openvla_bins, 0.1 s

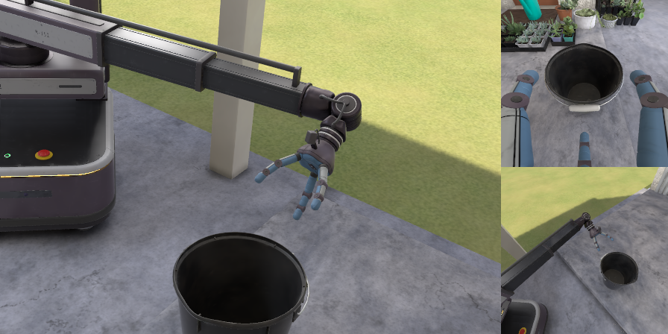R 89 70 1448, -53 79 -29, -58 -10 81, 142, tips 0 -82 147, 71 41 147, -71 41 147. Camera 1312, 9 -83 -55

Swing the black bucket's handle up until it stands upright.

127 135 132 128 128 128 255 128 128 128 128 128 128 128 128 128
